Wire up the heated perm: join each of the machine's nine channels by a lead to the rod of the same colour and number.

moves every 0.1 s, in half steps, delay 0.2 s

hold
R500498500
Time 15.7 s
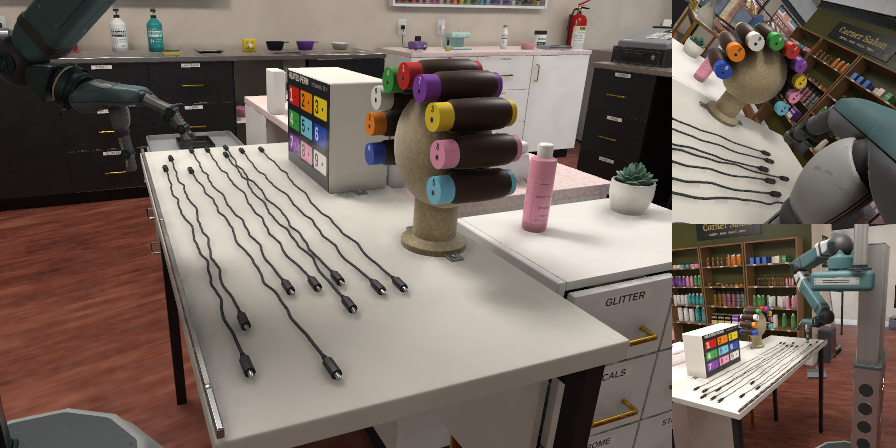C521 R432553464547588494586453479096t515488623i521606624m504606625e443457458

Re503498499
R502500501e504500500
R503502499e506502501
hold
R500500500
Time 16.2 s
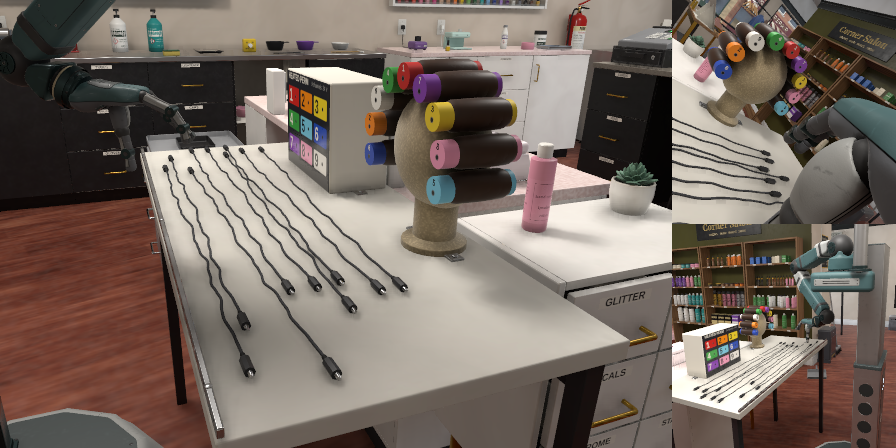C521 R432554464547588494586453479096t515488623i521606624m504606625e444458458

hold
hold
hold
hold
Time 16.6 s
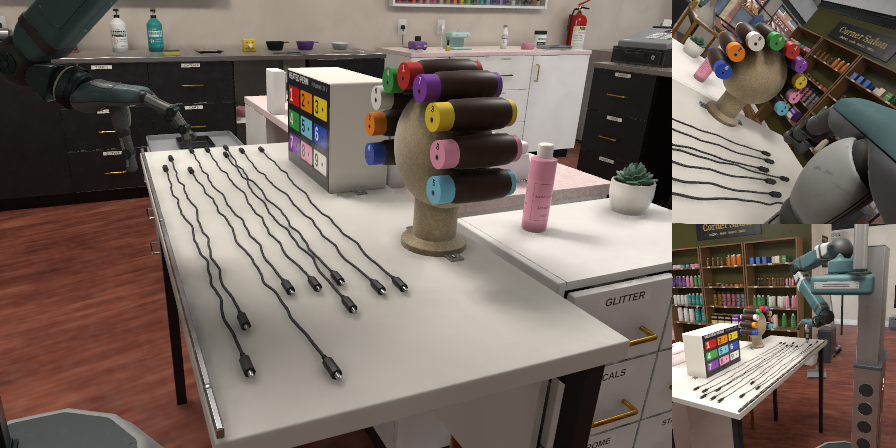C521 R433554464547588494586453479096t515488623i521606624m504606625e444458458

Ri499500500m500490500
Ri497500500m500466493
Ri495500500m501445471
Ri495500500m502450457
Rm502472461
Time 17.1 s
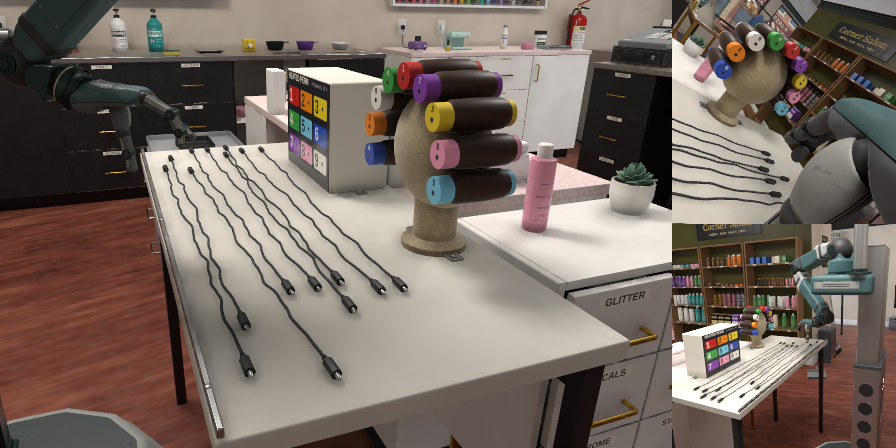C521 R433554464547588494586453479085t515488623i518605624m504571617e444458458

hold
Rm501497491
Rm500500495
Rt500502501i500496501
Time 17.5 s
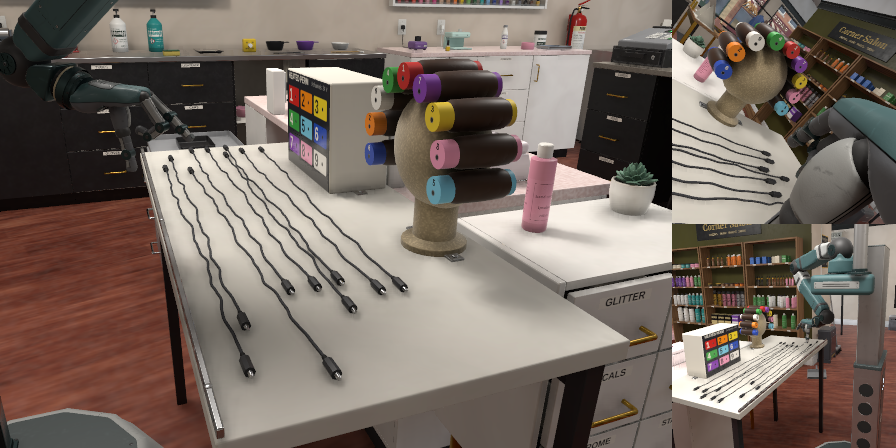C521 R433554464547588494586453479071t515488623i515605624m506543578e444458458

R512494497497498501500t500512502i500483499m500501498
R527484495494496504500i500483498m500500499
R539478492490494502500t500513500i500486492
R546474491488494501500t500508500i501487484
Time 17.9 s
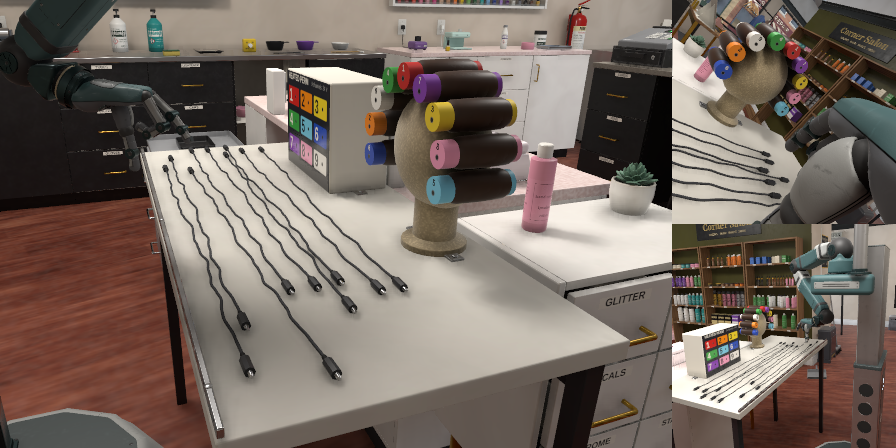C521 R435552464546588493586453481056t515495625i515590624m506544575e445454458

R548474492488494501500i501489486
R548472492489494504500t500501497i501490491
R548474492488494503500t500506492i501491497
R549474490488494503500t501511484i501495500
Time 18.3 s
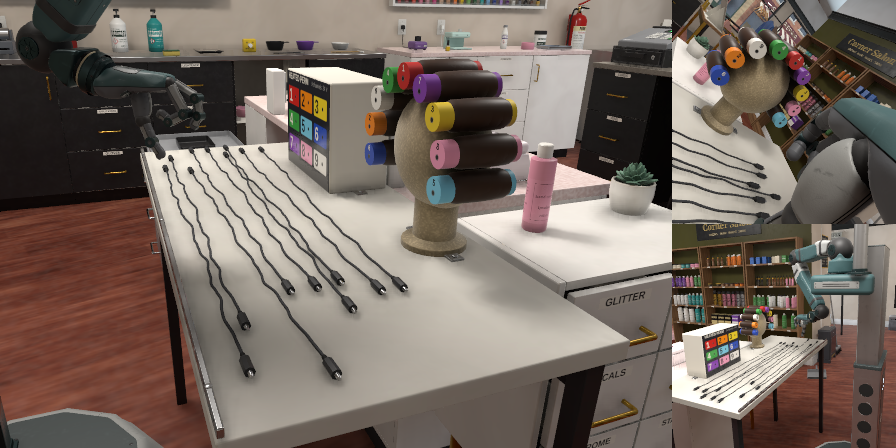C521 R446546461545588487588454490039t515504624i516574608m506543575e446441458

R551474491488494501500t500511484i500495500
R551472491488494501500t500509488i500497500
R548472492488494501500t500509495
R548474492488494503500t501508499
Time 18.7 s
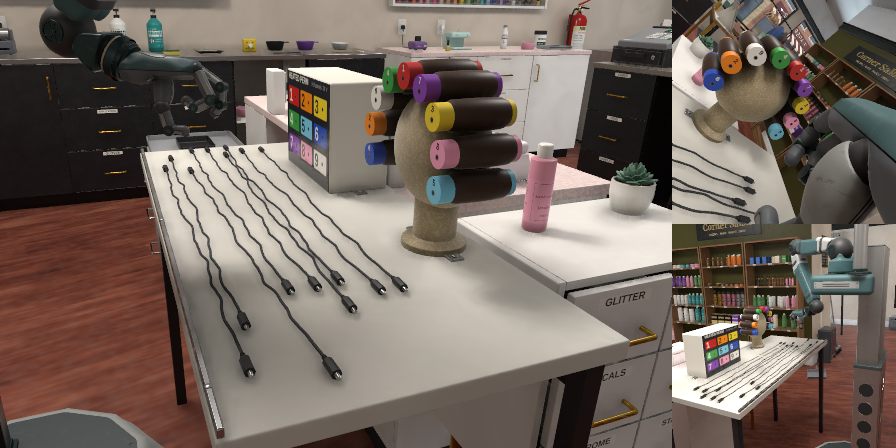C521 R455542459545588483589454496024t516517608i517568608m506543574e445429459

R548474492488494503500t501503499i501496498m500500499
R548474492488494501500t500497500i500499500m500501500
R548474492488494501500t501503500m500501500
R549474490488494503500m500500501
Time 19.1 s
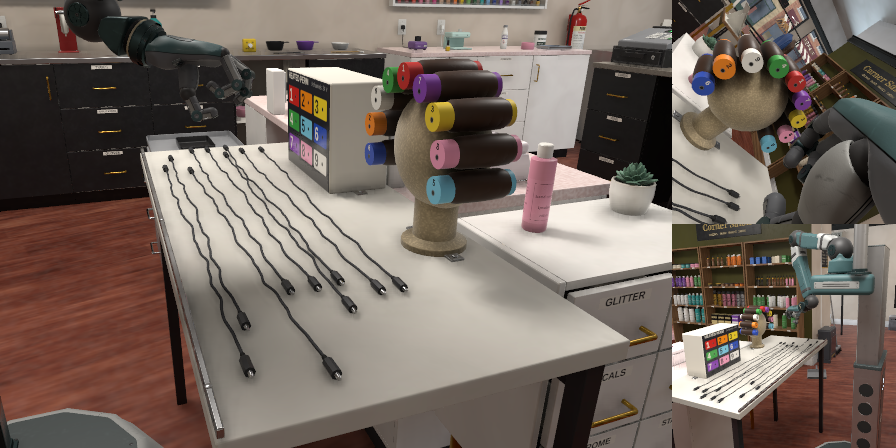C521 R466536457544587476590456505018t517522606i518566607m506544574e442418460

R549472490488494503500
R548472492488494501500t500503498i501496498m500500499
R548474492488494501500t500501500i500501500m500500499
R548474492488494501500
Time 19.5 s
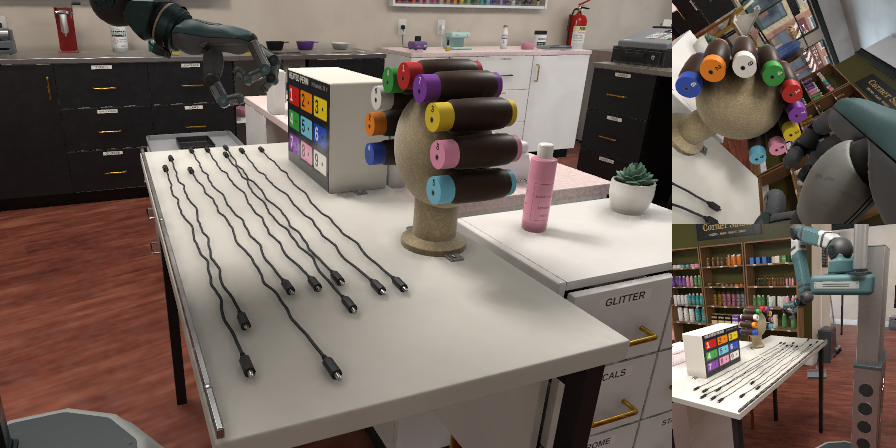C521 R475531455544585472590458512013t518527606i517566607m506544574e439409460

R543476494490494502500m500500501
R534480494492496503500
R521488497
hold
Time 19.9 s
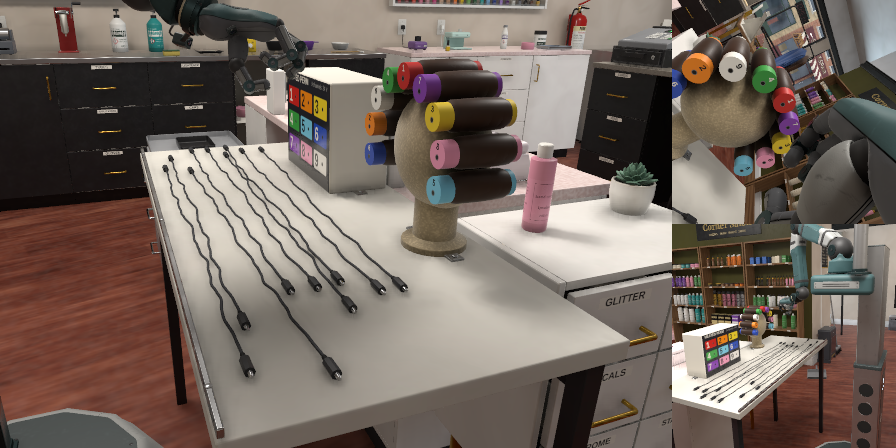C521 R483526453544584467590460519013t517527607i517567607m506544574e437403461

R502500501
R500500500498500499500
hold
R500500500500500500500
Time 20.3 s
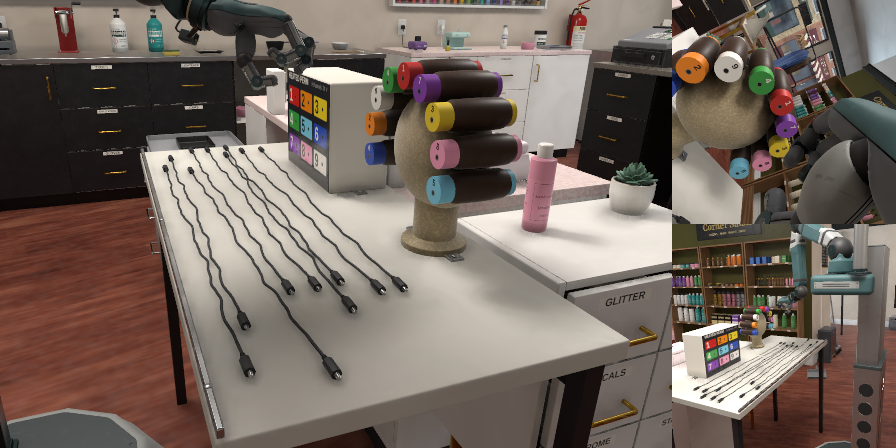C521 R485525453544583467590461520014t517527607i517567607m506544574e436403461

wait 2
R503510493497500501500
R508524484495500502500
R516544470491500505500
R524558458488500507500
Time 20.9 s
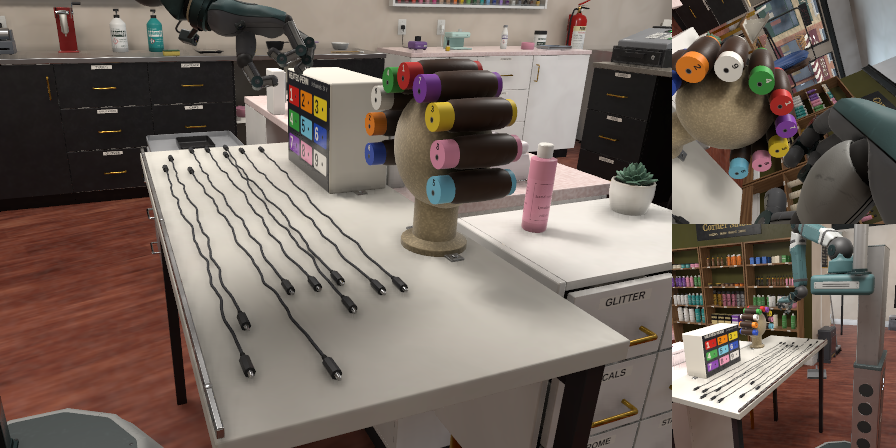C521 R485528451543583465590462520014t517527607i517567607m506544574e437405460

R530572450485500508500
R532578446485500508500
R532582442484500510500
R532580442484500510500
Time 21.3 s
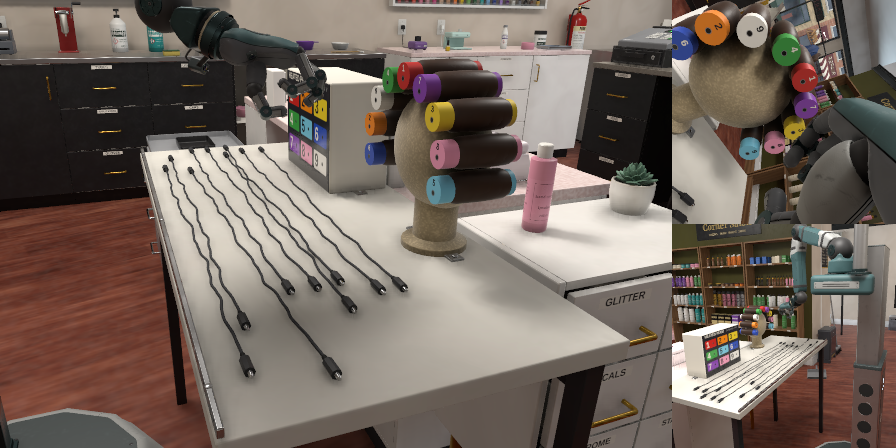C521 R490539443539582458592468523014t517527607i517567607m506544575e441417455

R532580442484500510500
R533582443484498510500
R533582443484498510500
R533582445486498511500
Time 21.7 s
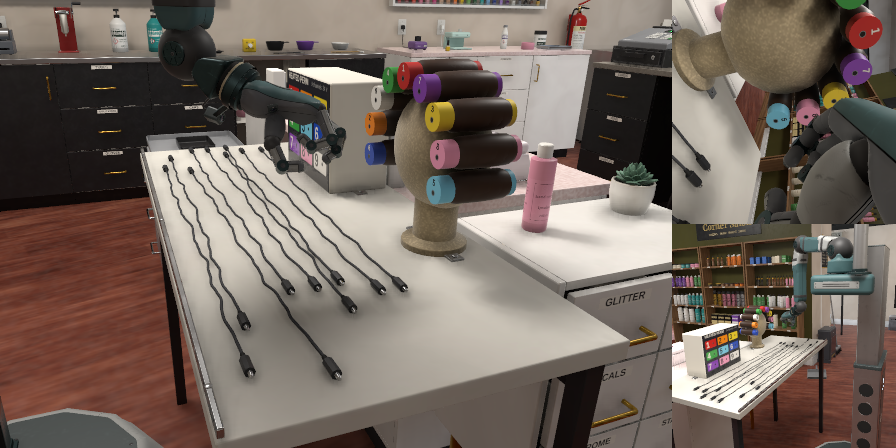C521 R497558429532579448594479527014t517527607i517567607m506544575e443433449

R530578446486498511500
R528574449486496511500
R526564455489496510500
R521554464490498507500
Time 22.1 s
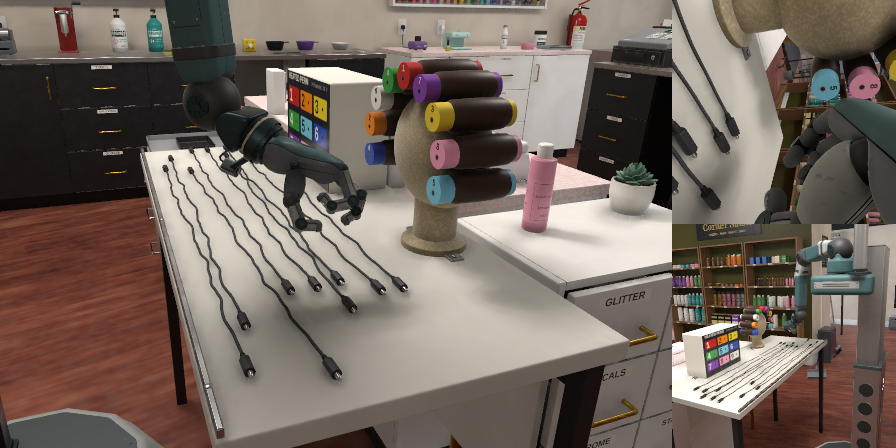C521 R503575417527576441595489530014t517527607i517567607m506544575e442450444

R517542473493498506500
R512530479496498505500
R508516488496498503500
R504508497
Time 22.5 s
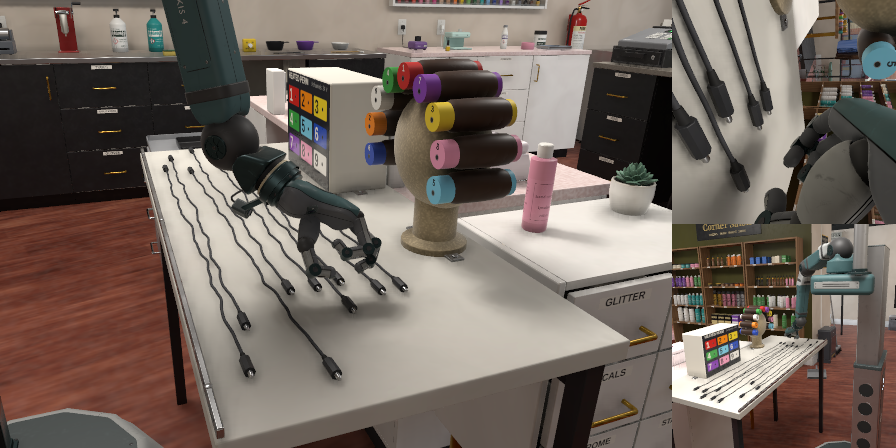C521 R507583411525574438595495532014t517527607i517567607m506544575e439461443

R502500501
hold
hold
R500500500
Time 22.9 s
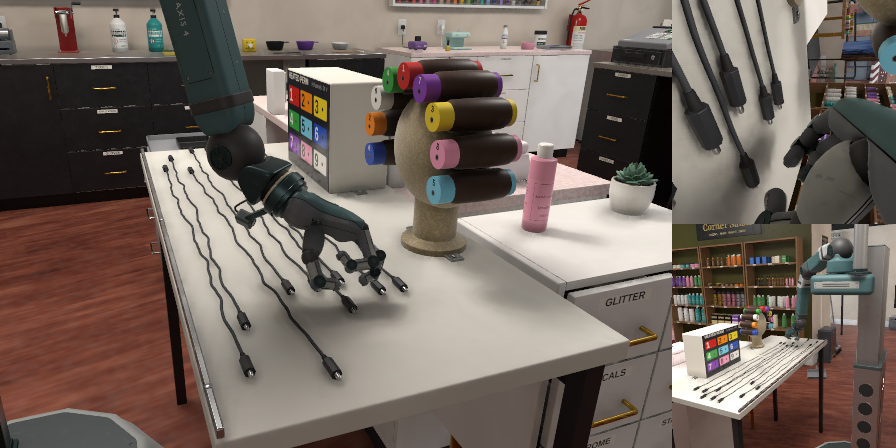C521 R507585410525574437594496533014t517527607i517567607m506544575e439462443

R500504500
R502514501
R502526501
R499534502
R499534502
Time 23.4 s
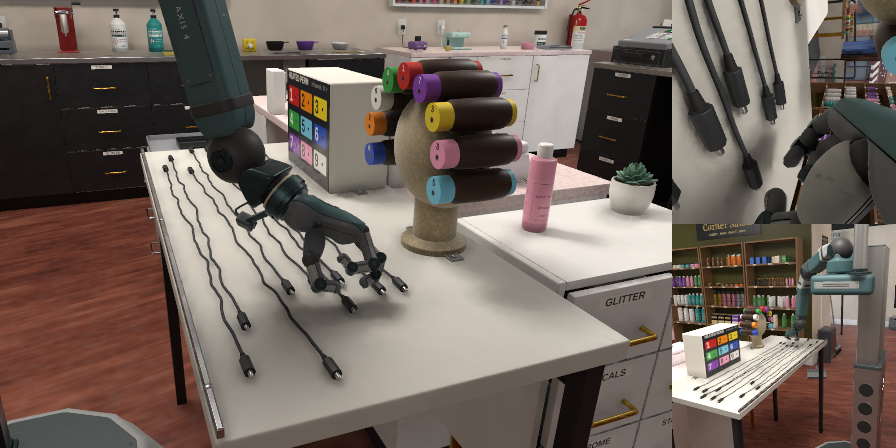C521 R508588410525574437594496533014t517527607i517567607m506544575e438465443

R499526502
R501516503
R501508503
hold
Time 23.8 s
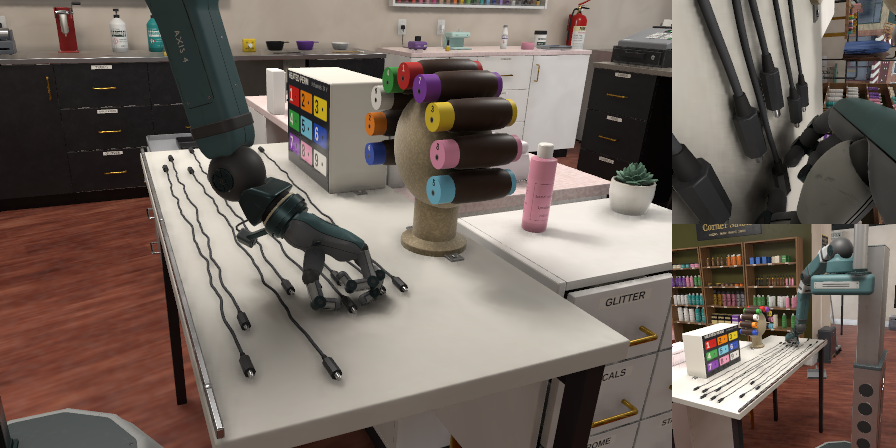C521 R508593410525574437594496533013t517527606i517567607m506544575e436471444

hold
R500504500t502504500i500495500
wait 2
Ri501495500
hold
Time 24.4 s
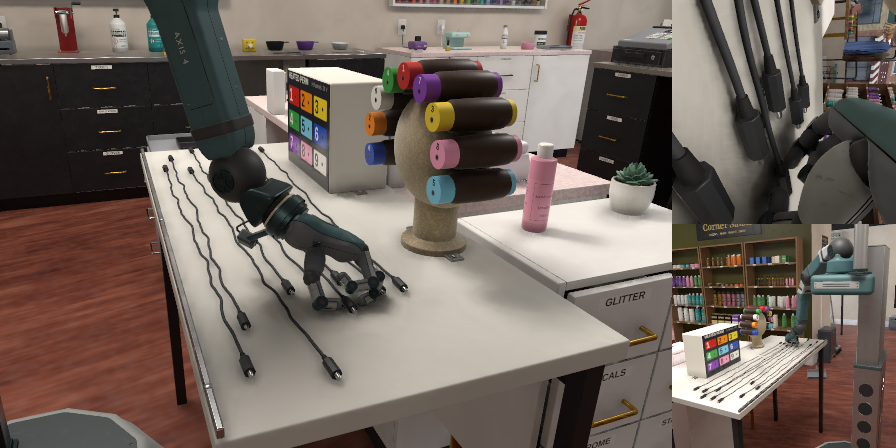C521 R508593411525574437594496533009t516530606i518564608m506544575e436472444

Rt501502500i500495500
Rt501497500i501495500
hold
Ri501495500
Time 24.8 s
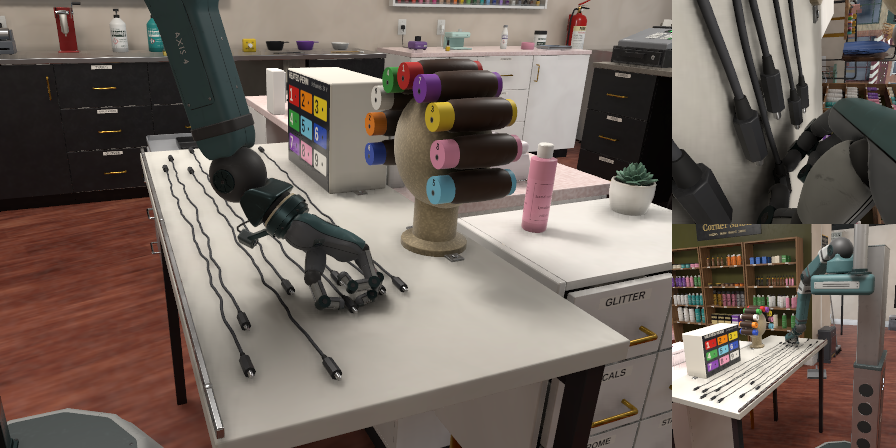C521 R508593411525573437594496533005t517531606i518560608m506544575e436472444

Rt500498501i500495500
Ri500495500
Ri500495500
hold
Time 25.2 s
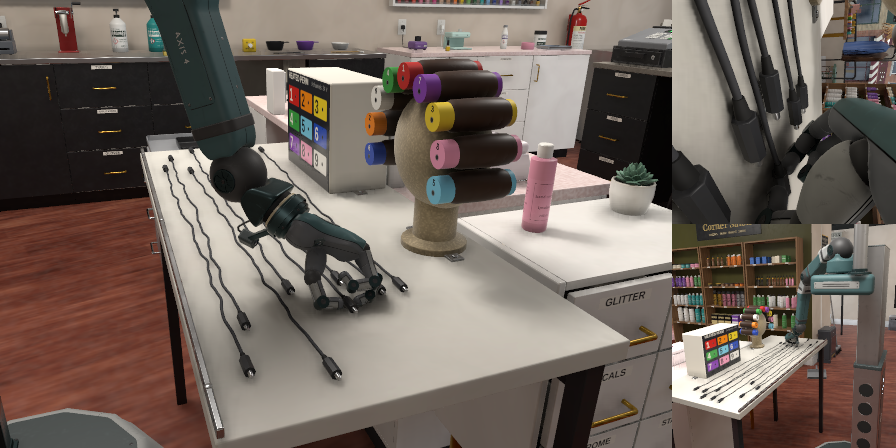C521 R508593411525573437594496533006t517529606i519557608m506544575e436471444

Rt500501500i500499499
Rt501512496i502490494m500500498
Rt502521490i504483487m500500497
Rt503524487i505479484m500500497
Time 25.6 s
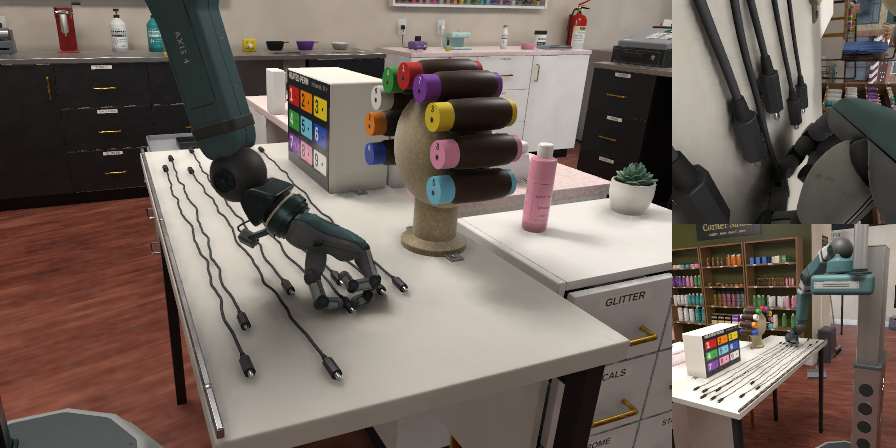C521 R508593411525573437594496533005t517529606i519555607m506544574e436471444

R498500499i505478483m500500497
R498494499t504524484i506476481m500500497
R499484497m500500497
R500472500t503521485i506477482m500500497
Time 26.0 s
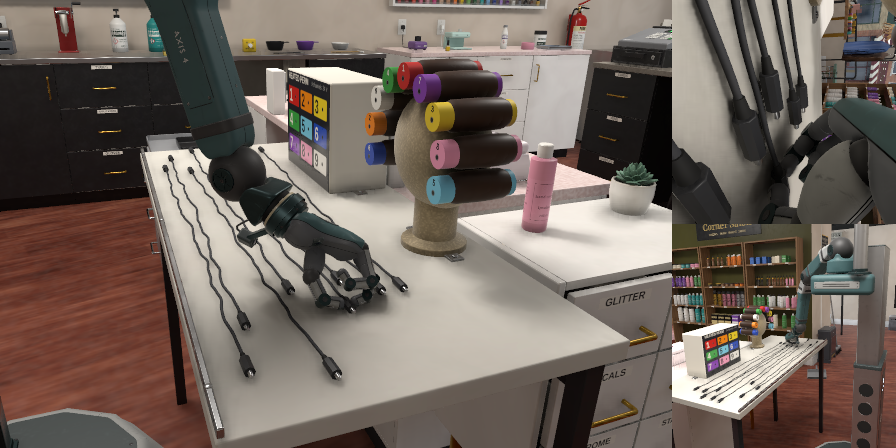C521 R508592411525574437594496533002t517533607i519556609m506544571e437470444

R500462500t501518488i505480486m500500497
R500462500t500514490i504484489m500500497
R501468498t499510492i503487491m500500497
R501478498m500500497
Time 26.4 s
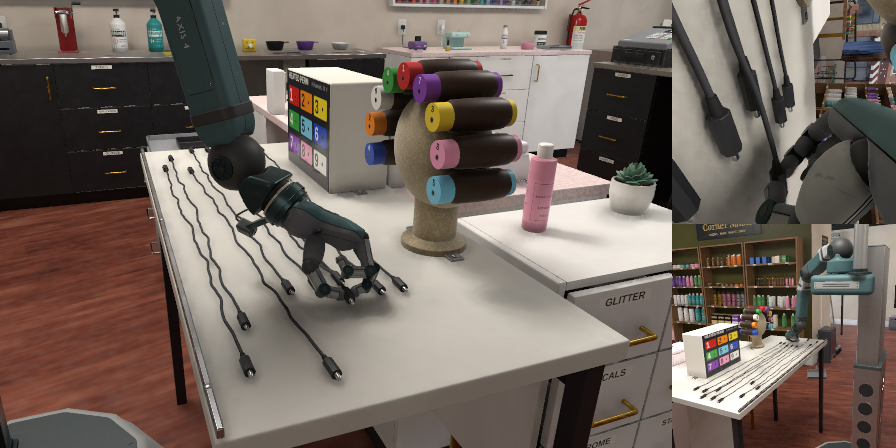C521 R507586411525574437594496533002t520533608i519555609m507544566e439463443

R500488500m500500497
R498496499
hold
hold
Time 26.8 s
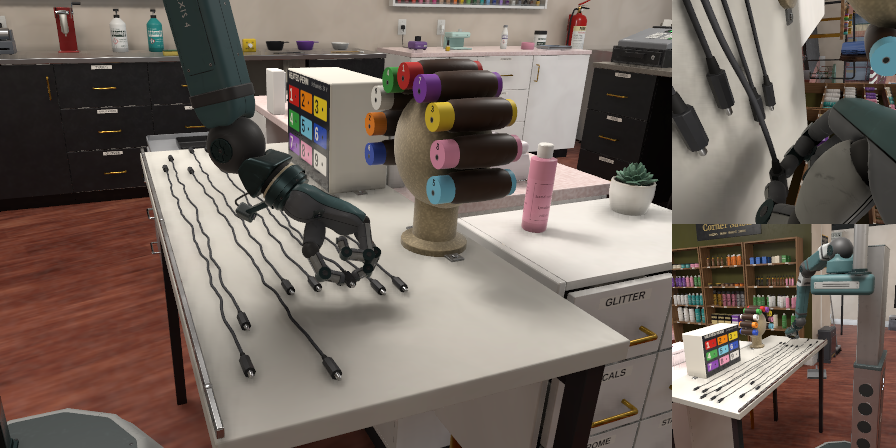C521 R507583411525574437594496533002t519533608i519555609m507544563e439460443

hold
hold
hold
R498484499496496505500
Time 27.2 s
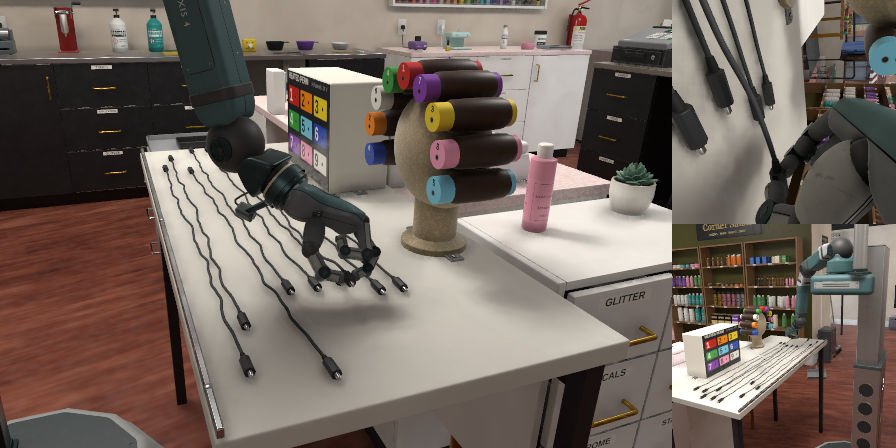C521 R507582410525574437594496533002t519533608i519555609m507544563e439460443

R494466499491492509500
R488444497485488513500t498511492i503485490m500501500
R483432494483484517500t498510493i503486491
R483422494480480519500t498511492i503485490
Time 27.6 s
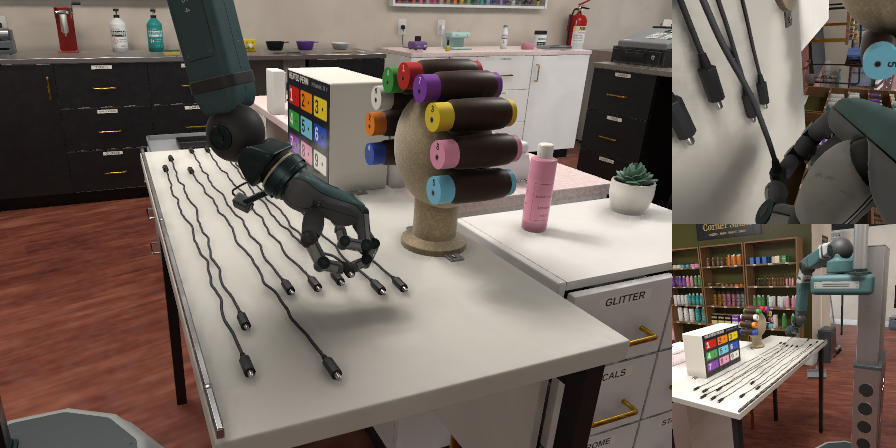C521 R506576410524571434593503538002t519533608i519555609m507544563e441452442

R481422498478478523500t499514490i503483488
R482432509479476521500t500516489i504481486
R485448522481474522500t500519487i504479484
R488468536482472520500t501521485i505477481
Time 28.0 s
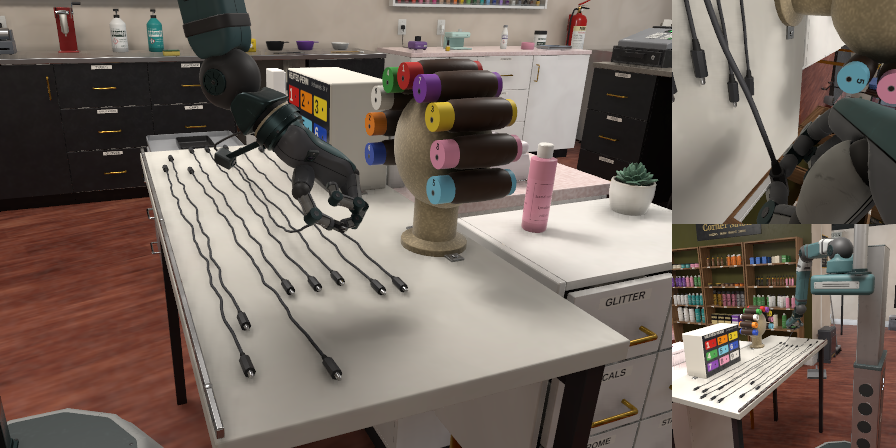C521 R502559411526564427583524551002t518533607i519556609m507545563e441434443

R491482547483470518500t502523483i506475479
R493494557483470517500t501520486i505477482
R494500561484470515500t500516489i504481486m500501498
R494504564485468513500t499512491i503484489
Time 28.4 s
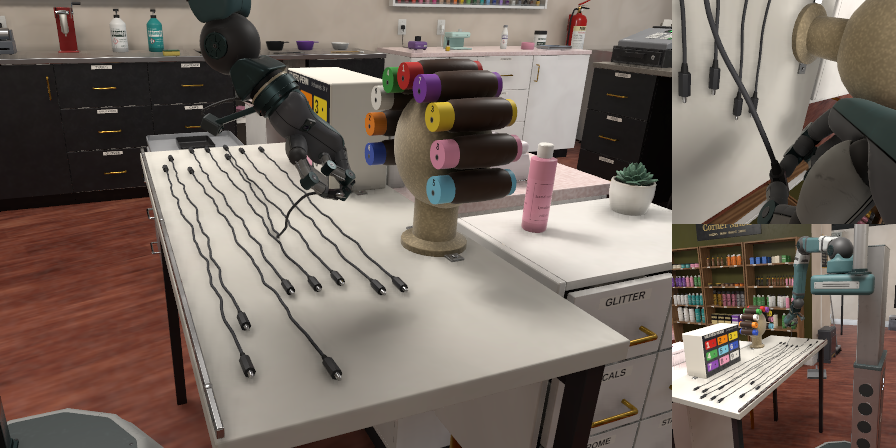C521 R501556419532559426568539561002t518533608i519556609m507545563e442427448

R496506565485468513500t499510492i503486490
R496506565485468513500m500500501
R496504565485468513500
R497504563485466513500
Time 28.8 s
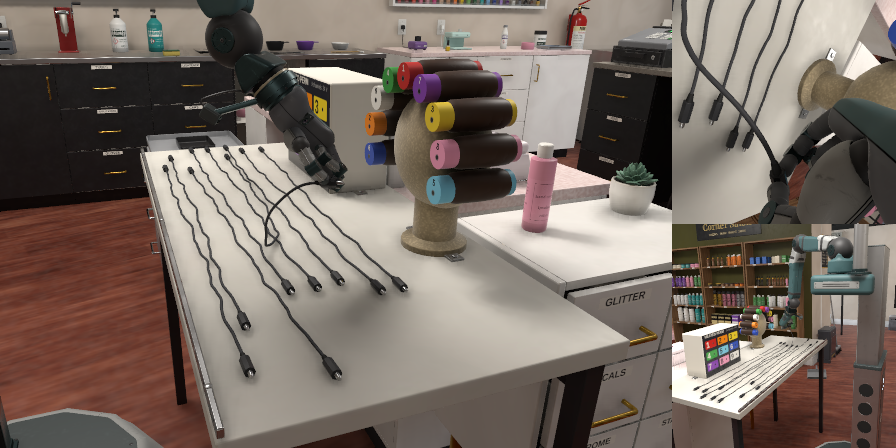C521 R501557434545554429546554571003t517533607i518556609m507546561e443425455

R497504563485466513500
R497504563486466511500
R499502564486466511500
R500502562486466511500
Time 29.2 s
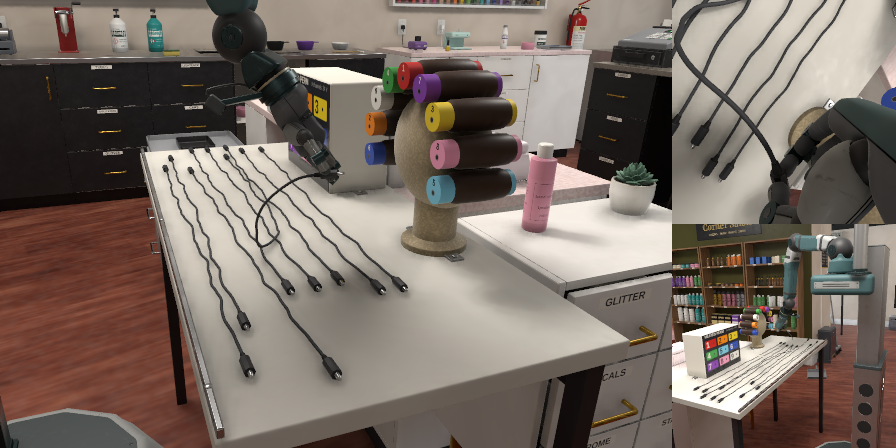C521 R501557445556552435526563573003t517533607i518556609m507546562e444424462

R498504561486466511500
R498504561487466509500t500509494i503485490
R500502562487466509500t500510493i503484489
R502502561487466509500t500509494i503485490
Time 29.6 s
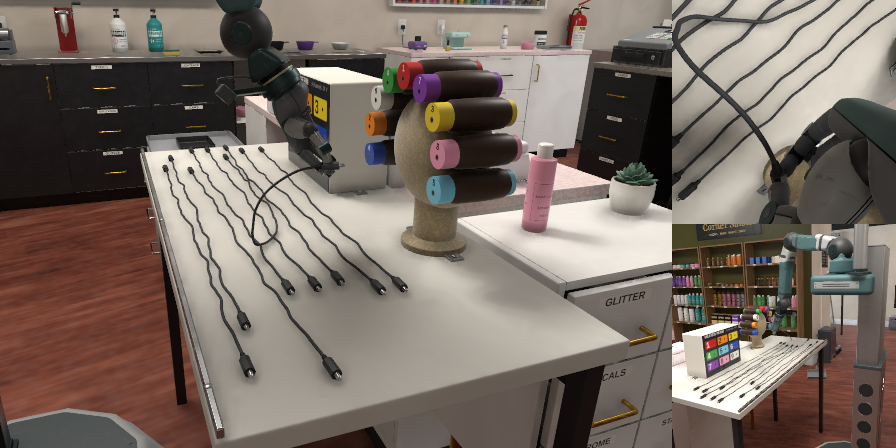C521 R501558458566550444504572569003t517533607i519556609m507546562e445424470

R504504562487466509500
R510504560488466507500
R519504558490470507500t501511493i503483488
R531506552493476506500t501510493i503484489
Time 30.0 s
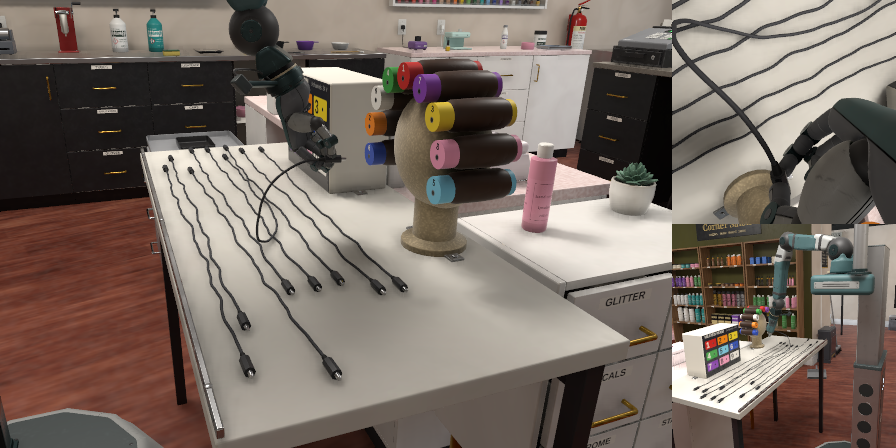C521 R503559472576550458481578559002t516533607i519556610m507546562e445424477

R537506544494482504500
R535506530496488503500t501511493i503483488
R526504519t501510494i503484489
R515502509t501509494i503485490
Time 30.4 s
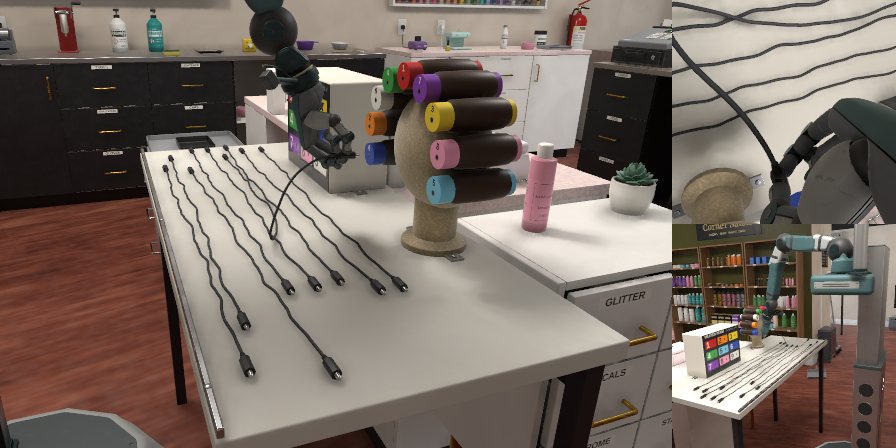C521 R510560480579551465472580554002t516533607i519556610m507546562e445427482

hold
hold
hold
hold
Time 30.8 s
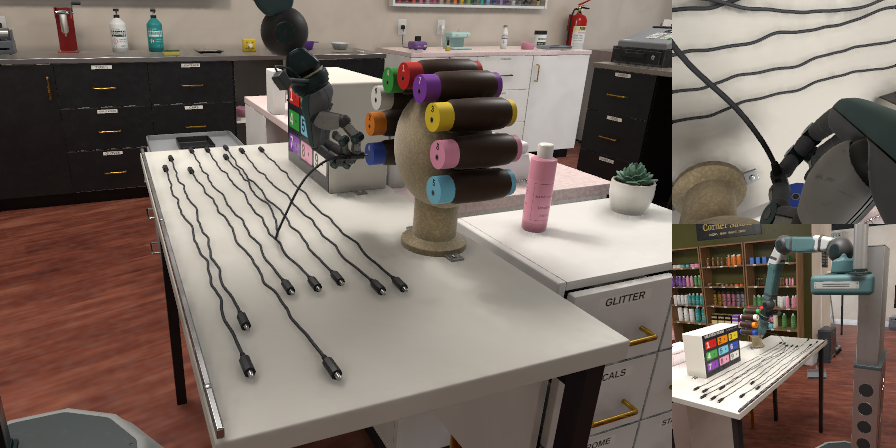C521 R511560481579551466473580554003t516533607i518556610m507546562e445428483

R498502504501500498500
R498506508503502499500
R498508510503502499500
R498506508503502499500
R497504507503502499500
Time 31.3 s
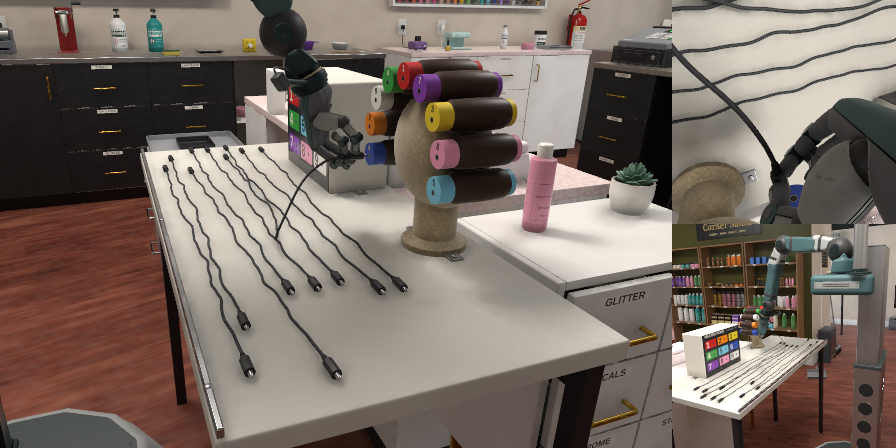C521 R511561482579550465474579555003t516533607i518556610m507546562e446429483

R499504506503502499500
R502502505
R506500505
R509500504
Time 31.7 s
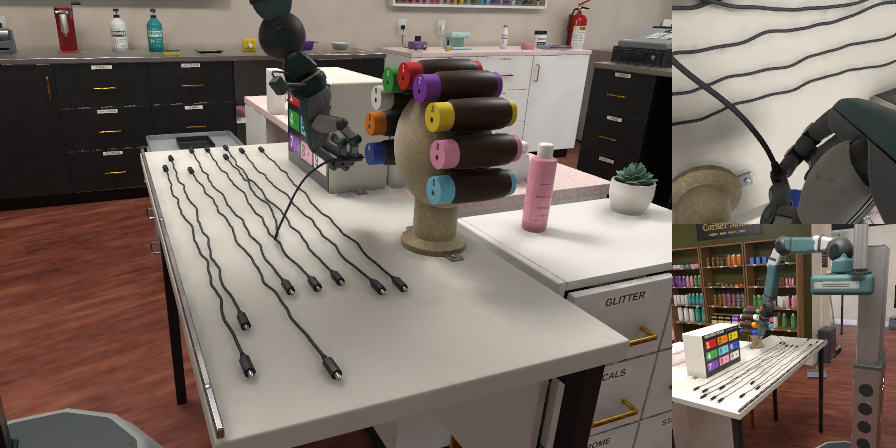C521 R511562483579550465475579556003t516533607i518556610m507546562e446430484

R509500504
R511500505503504499500
R511500505504506497500t502510493i504484488
R512500503t501513492i504481486
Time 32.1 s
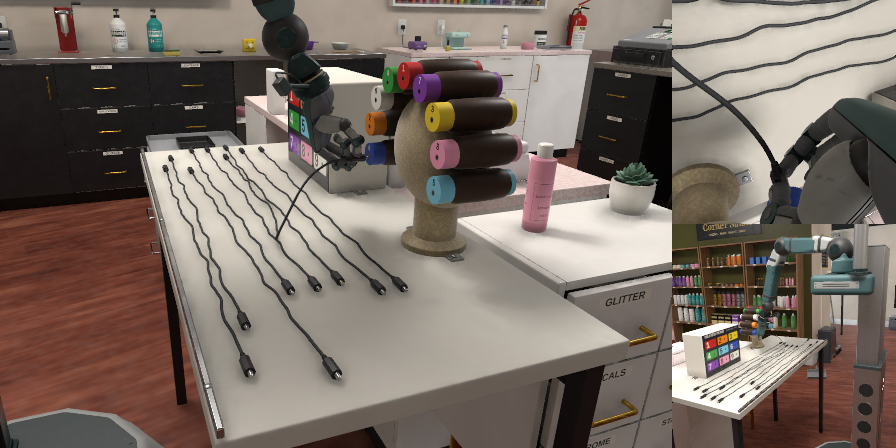C521 R512562484579551465475578557003t517533607i518556609m507546562e446431484

Rt501515490i505480484
Rt500518488i505478483
Rt500521486i505476481
Rt501523484i506475479
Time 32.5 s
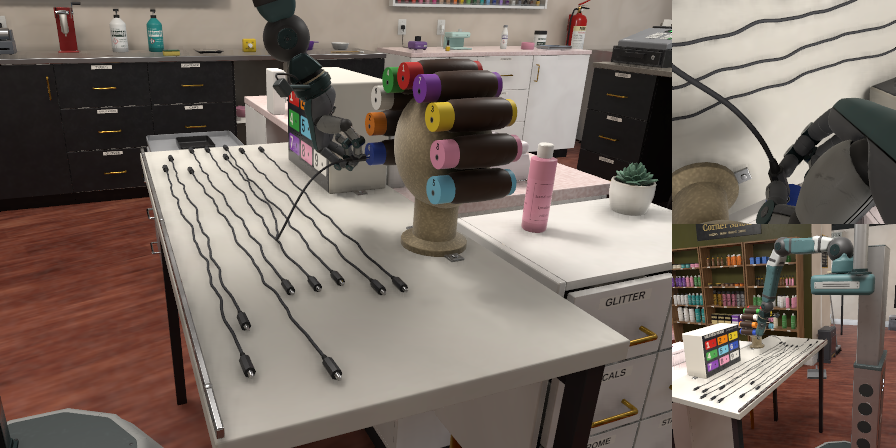C521 R513562484579550464477578558003t519533607i519556609m507546562e446431485

hold
R506500501
hold
hold
